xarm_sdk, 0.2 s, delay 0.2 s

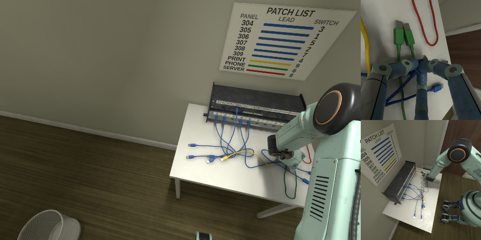R 475 -256 36, 21 -68 -70, -73 -59 35, 6, tips 0 -13 145, 4 3 142, -11 9 145. Base. Camera 47 226 758, 61 13 -79, 21 -98 0
arm.set_servo_cartesian([474.9, -256.4, 36.3, 153.6, -38.1, -33.9])
arm.set_gripper_position(35)
arm.move_thumb(0.0, -13.4, 145.5)
arm.move_index(4.3, 2.6, 142.1)
arm.move_middle(-11.4, 8.7, 145.4)
base.move(0.0, 0.0, 0.0)

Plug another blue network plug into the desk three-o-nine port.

arm.set_servo_cartesian([497.5, -226.7, 97.1, 153.4, -38.2, -11.6])
arm.set_gripper_position(0)
arm.move_thumb(0.0, -1.4, 139.6)
arm.move_index(-2.6, -1.5, 137.7)
arm.move_middle(1.6, -4.7, 136.5)
base.move(0.1, 0.0, 0.0)
